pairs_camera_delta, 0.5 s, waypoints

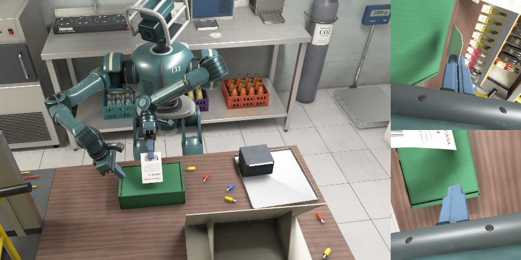R -272 166 1336, 43 67 61, 10 64 -77, 0. L -167 99 1377, 10 96 -27, 10 -28 -95, 0. Base. Camera 1132, 0 -77 -64

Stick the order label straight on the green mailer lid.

R: position x=+13 y=+2 z=+3 rotation rx=+0.1 ry=-0.1 rz=+0.0 grip=+1 | L: position x=-7 y=+33 z=+44 rotation rx=-0.9 ry=+1.4 rz=-0.3 | base forward=+0 left=+0 turn_left=+0.0
